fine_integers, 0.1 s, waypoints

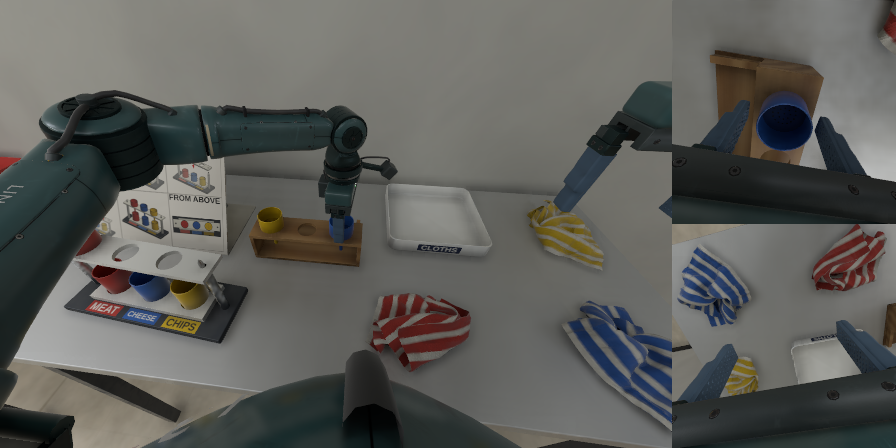R 375 -300 295, 0 0 -100, 0 100 0, 110. L 515 34 101, 0 -1 -100, -100 9 0, 73. Base. Head 6 43. Camera 112 8 477, 73 7 -68, 10 -100 0
37533,-30004,29488,1,31413,5,11000,51454,3410,10089,21192,-23135,71,7340,0,0,0,981,7502

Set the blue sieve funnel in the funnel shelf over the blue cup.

37529,-30025,29413,0,31415,3,11000,51415,3406,9882,21038,-23305,102,7340,25,-3,0,928,7538
